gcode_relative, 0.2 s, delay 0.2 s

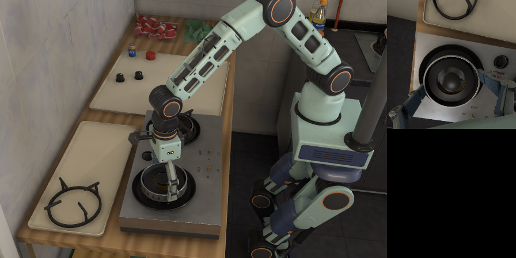R 476 314 912, 1 0 -100, 49 -87 0, 132. Base. Camera 312 1141 1785, 8 -78 -62, -99 -14 5

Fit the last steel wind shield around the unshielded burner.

G91 G1 X0.0 Y0.1 Z-4.7 A0.0 B0.0 C0.0 S125.8
